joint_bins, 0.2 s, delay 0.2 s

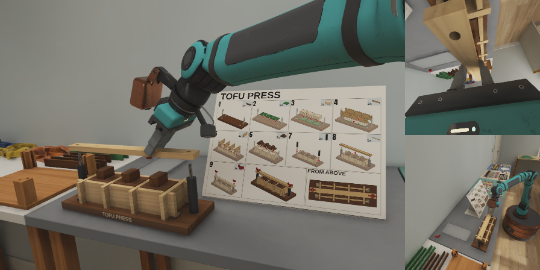R joints -47 15 81 26 50 -42, 603 697 1017, 13 64 -76, -98 20 0, 29. Base. Camera -2 407 1185, 94 27 -22, 26 -96 -7

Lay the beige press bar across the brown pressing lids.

128 128 129 130 127 127 44 128 128 128
